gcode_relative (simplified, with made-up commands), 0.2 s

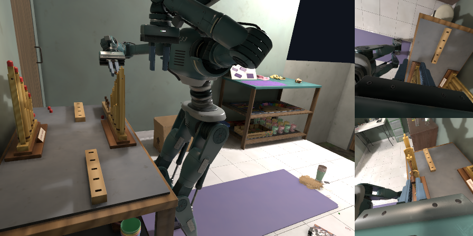R 397 -18 288, -1 83 -56, 100 1 0, 11. L 316 315 365, 0 0 -100, 100 2 0, 31. Base. Camera 563 1011 456, -40 -85 -33, -91 40 8

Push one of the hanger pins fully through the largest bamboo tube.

T1 G91 G1 X0.3 Y4.2 Z-0.3 A0.0 B0.0 C0.0 S0.5
